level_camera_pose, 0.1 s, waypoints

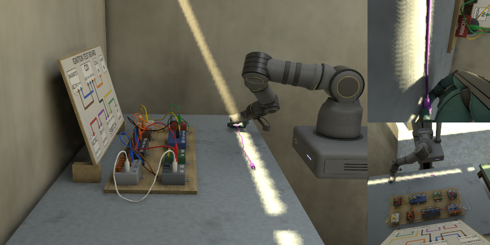R 226 467 1693, -1 65 76, -100 0 -2, 3, tips 14 27 91, 16 48 92, 6 37 53. Base. Camera 470, 0 26 97, 100 -1 0
R556617673499565576400500498003t500500500i500500500m500500500 B500500500

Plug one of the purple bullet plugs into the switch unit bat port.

R556616673498565576400500498000t502516492i503486491m500500499 B500501500
